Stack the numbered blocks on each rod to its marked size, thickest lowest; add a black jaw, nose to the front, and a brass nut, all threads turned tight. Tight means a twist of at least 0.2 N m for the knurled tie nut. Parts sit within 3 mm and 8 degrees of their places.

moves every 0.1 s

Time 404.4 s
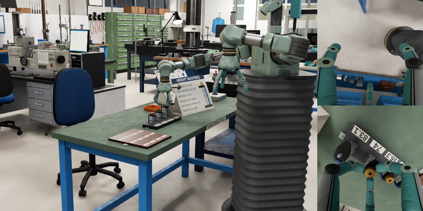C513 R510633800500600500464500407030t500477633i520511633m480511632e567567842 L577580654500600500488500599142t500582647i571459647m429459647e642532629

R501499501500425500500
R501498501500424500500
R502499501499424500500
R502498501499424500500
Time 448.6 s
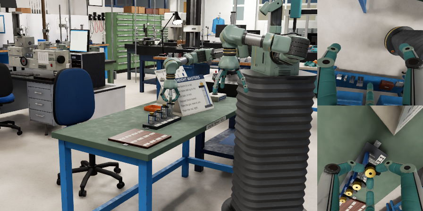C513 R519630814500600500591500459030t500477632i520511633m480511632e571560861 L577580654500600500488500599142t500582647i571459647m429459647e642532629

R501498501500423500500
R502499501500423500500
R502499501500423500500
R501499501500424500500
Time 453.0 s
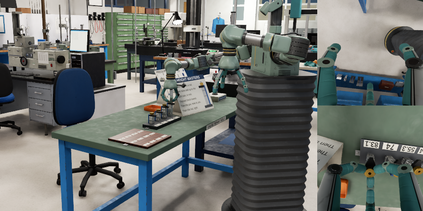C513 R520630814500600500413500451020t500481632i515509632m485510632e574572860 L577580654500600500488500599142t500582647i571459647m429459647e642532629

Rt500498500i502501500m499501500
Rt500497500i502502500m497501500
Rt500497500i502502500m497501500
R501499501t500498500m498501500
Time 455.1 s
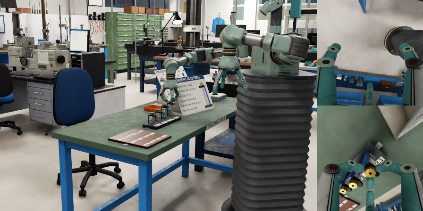C513 R520630814500600500597500474029t500477632i520511632m481512632e571558861 L577580654500600500488500599142t500582647i571459647m429459647e642532629

R501499501500424500500
R502499501500424500500
R502499501500424500500
R501498501500424500500
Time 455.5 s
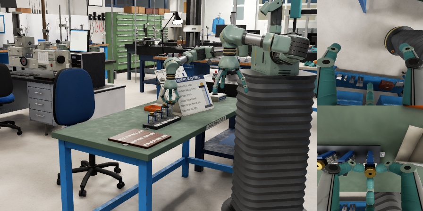C513 R520631814500600501584500555029t500477632i520511632m481512632e571555861 L577580654500600500488500599142t500582647i571459647m429459647e642532629

R501498501500425500500
R501498501500425500500
R501499501499425500500
R501499501500424500500
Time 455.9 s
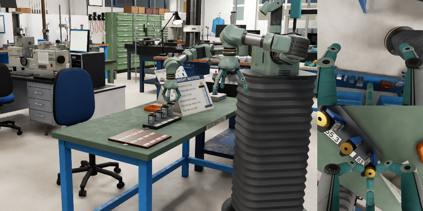C513 R520630814500600500516500599029t500477632i520511632m481512632e570552861 L577580654500600500488500599142t500582647i571459647m429459647e642532629

R501499501500424500500
R501499501500424500500
R501499501500424500500
R501498501500424500500
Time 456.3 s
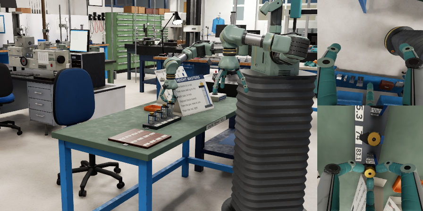C513 R519631814500600500437500578029t500477632i520511632m481512632e570549860 L577580654500600500488500599142t500582647i571459647m429459647e642532629

R502498501500424500500
R501498501500433500500t500505500i496498500m504497500
R502499501500456500500
R501499501500487500500
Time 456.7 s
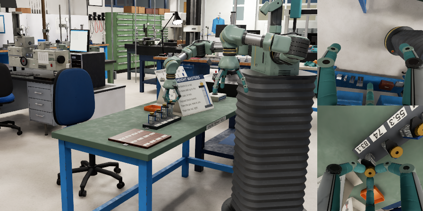C513 R520630815500600500402500521025t500480632i518510632m482510632e569547859 L577580654500600500488500599142t500582647i571459647m429459647e642532629

R501499501500525500500t500500499i499500499m501499499
R501499501500553500500t500503497i496497496m505498496
R501499501500571500500t500506496i492495494m509495494
R501499501500578500500i491495495m509495494
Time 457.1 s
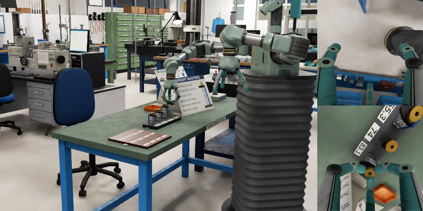C513 R520631815500600500415500553020t500481631i516508631m485509631e569548859 L577580654500600500488500599142t500582647i571459647m429459647e642532629

R501498501500580500500t500507497m509494495
R501498500500581500500i491496496m508494495
R501499500500581500500e502514501
R501499501500581500500
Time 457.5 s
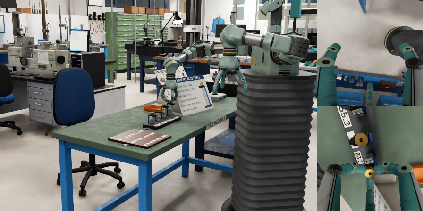C513 R520631815500600500487500599019t500482632i515509631m485509632e570551860 L577580654500600500488500599142t500582647i571459647m429459647e642532629

R501499501500581501500
R501499501500581500500
R501499501500581500500
R501499501500581500500
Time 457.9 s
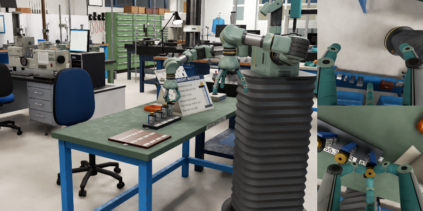C513 R520631815500600500569500572019t500482632i515509631m485509632e571555861 L577580654500600500488500599142t500582647i571459647m429459647e642532629

R501499501500581500500t500505497i493495496m508494495
R501499501500581500500m507494495
R501499501500581500500
R501499501500581500500i493496496
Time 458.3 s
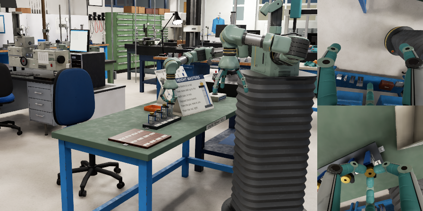C513 R520631814500600500600500491019t500482632i515509632m485509632e571558862 L577580654500600500488500599142t500582647i571459647m429459647e642532629

R501499501500581500500
R501499501500581500500
R501499501500581500500
R501499501500581500500
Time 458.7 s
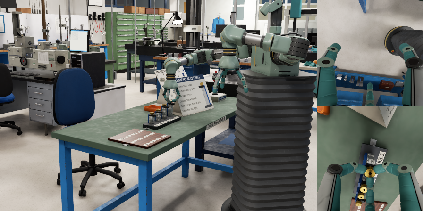C513 R520631814500600500556500417019t500482632i515509632m485509632e572562862 L577580654500600500488500599142t500582647i571459647m429459647e642532629

R501499501500581500500e502519494
R501499501500581500500
R501499501500581500500
R501499501500581500500
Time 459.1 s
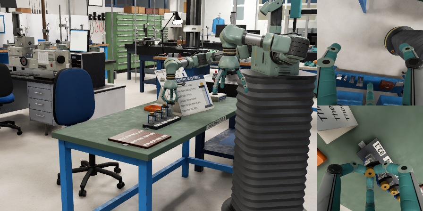C513 R520631814500600500471500404019t500482632i515508632m485509632e573568861 L577580654500600500488500599142t500582647i571459647m429459647e642532629

R501499501500581500500
R501499501500572500500t500503498i496498497m504497497
R501499501500549500500t500501500i499500500m501499500
R501499501500527500500t500499500i501501500m499501500
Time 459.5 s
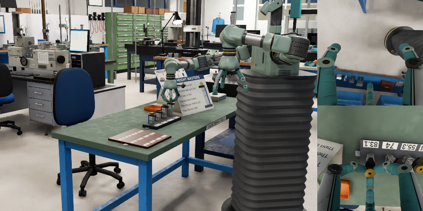C513 R520631814500600500411500454020t500482632i516509632m485509632e574573860 L577580654500600500488500599142t500582647i571459647m429459647e642532629

Rt500497500i502501500m498501500
Rt500497500i503502500m497501500
hold
Rm498501500
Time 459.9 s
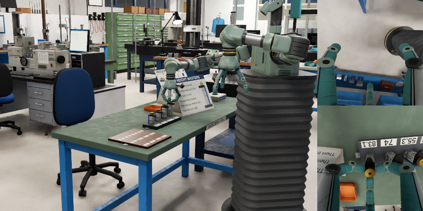C513 R520631814500600500407500463026t500478632i519510632m482510632e574573860 L577580654500600500488500599142t500582647i571459647m429459647e642532629

Rt500499500
R501499501500498500500t500498500i502501500m498501500
R501499501500481500500
R501499501500458500500
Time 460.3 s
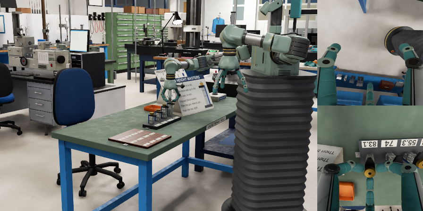C513 R520631814500600500411500454030t500477632i520511632m480511632e574573860 L577580654500600500488500599142t500582647i571459647m429459647e642532629

R501498501500439500500m499501500
R501498501499430500500
R501498501499427500500
R501499501500425500500
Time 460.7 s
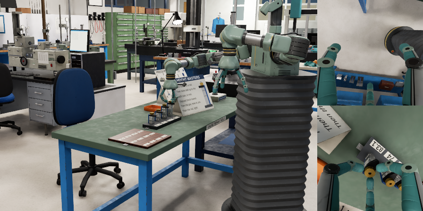C513 R520631814500600500467500406032t500476632i521512632m479512632e573568861 L577580654500600500488500599142t500582647i571459647m429459647e642532629

R501499501500425500500
R502499501500425500500
R502498501500425500500
R502498501500425500500
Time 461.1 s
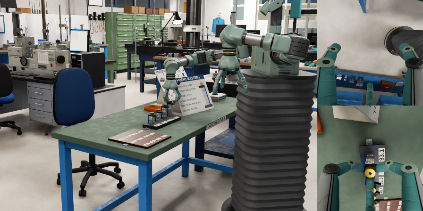C513 R520631814500600500547500412032t500476632i521512632m479512632e572563861 L577580654500600500488500599142t500582647i571459647m429459647e642532629

R501499501500424500500
R501499501500424500500
R501499501500424500500
R501498501500425500500
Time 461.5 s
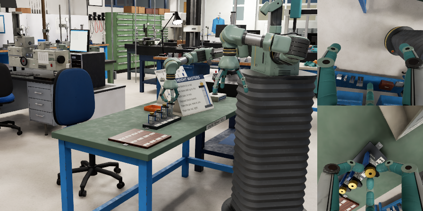C513 R520631814500600501594500466032t500476632i521512632m479512632e571559861 L577580654500600500488500599142t500582647i571459647m429459647e642532629

R501498501500425500500
R501498501500425500500
R501499501500424500500
R501499501500424500500
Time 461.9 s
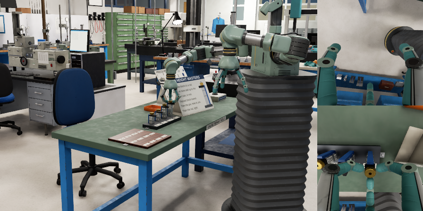C513 R519631815500600501583500556032t500476632i521512632m479512632e571555861 L577580654500600500488500599142t500582647i571459647m429459647e642532629

R502499501500424499500
R501498501500425500500
R501499501500425500500
R501499501499425500500
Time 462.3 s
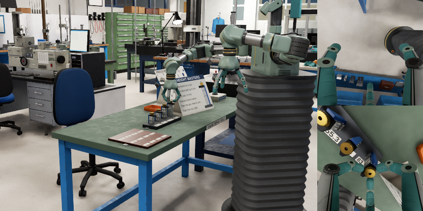C513 R519631814500600500515500599032t500476632i521512632m479512632e570552860 L577580654500600500488500599142t500582647i571459647m429459647e642532629

R502499501500425500500
R501499501500425500500
R501498501500424500500
R501499501500424500500
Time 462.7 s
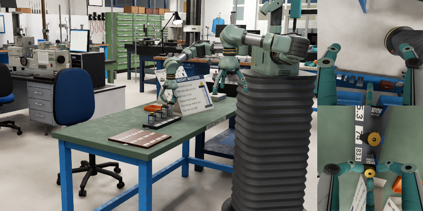C513 R519631814500600500445500584032t500476632i521512632m479512632e570549860 L577580654500600500488500599142t500582647i571459647m429459647e642532629

R501499502500424500500
R500498503500426500500t500503500i498499500m502499500
R500498504500444500500t500505500i491495500m509495500
R500499504
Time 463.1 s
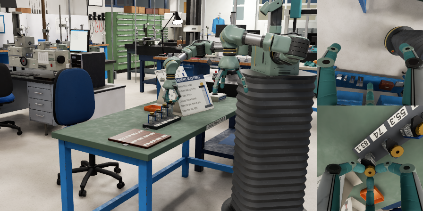C513 R519631815500600500401500515024t500479632i517510633m483510633e569547859 L577580654500600500488500599142t500582647i571459647m429459647e642532629

R500499504500488500500t500504500i496498500m504497500
R501499504500500500500t500501499i497498498m502499498
R502499504500520500500t500509494i487492490m511494491
R503500504500542500500t500516488i478487480m520489482
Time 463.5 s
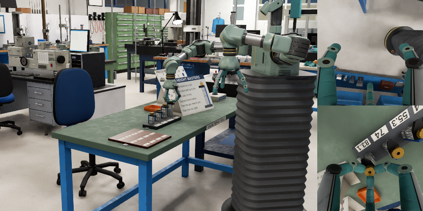C513 R519631815500600500402500518019t500480632i516509633m488508631e569546859 L577580654500600500488500599142t500582647i571459647m429459647e642532629

R504499503500561500500t500519486i474485475m522487479
R505499502500571500500m521487481e501512502
R505499502500575500500t500518487i476485477
R505499501500576500500i477485478m521488482
